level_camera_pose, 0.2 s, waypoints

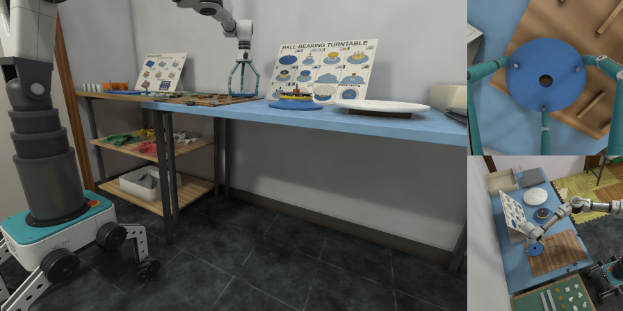R 50 69 1183, 0 100 0, -89 0 46, 132, tips 0 -72 199, 63 38 199, -63 37 200. Base. Camera 879, 1 33 94, 100 -2 0
R512517546500600500411500546132t500500500i500500500m500500500 B500500500

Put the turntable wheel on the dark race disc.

R515500541500600500411500546118t500520501i475484501m524486501 B500499500
